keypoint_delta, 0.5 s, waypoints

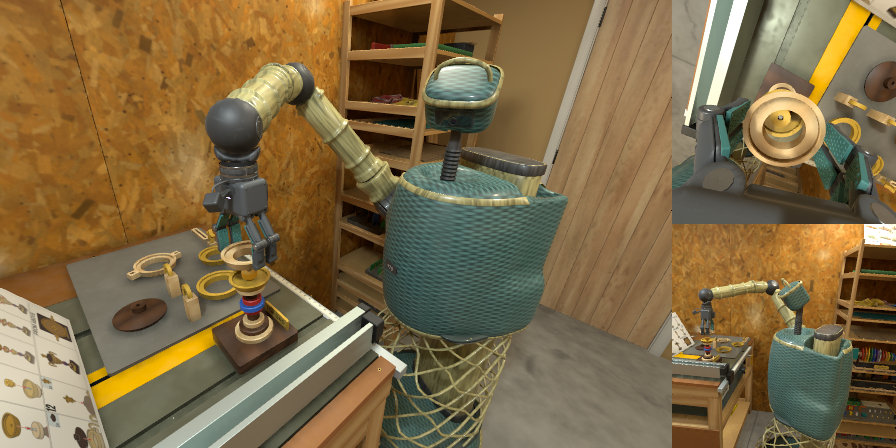R -161 296 510, 0 100 0, -81 0 59, 90. Base. Camera 1401, 2 41 91, 100 -4 0

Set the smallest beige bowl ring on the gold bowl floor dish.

R504503495492499505508500493 B500500500
